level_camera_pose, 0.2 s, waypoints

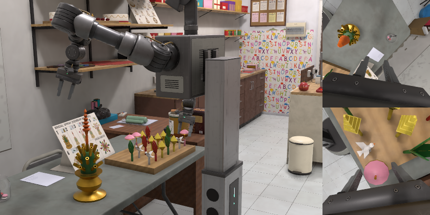R 140 645 2428, -18 97 -17, -68 0 73, 84. L -458 273 1758, -32 95 2, -95 -32 4, 41. Base. Camera 769, 0 19 98, 100 2 0
R535661857482597483432500573084 L386568690468595502405468504041 B500500500

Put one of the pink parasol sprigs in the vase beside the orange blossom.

hold
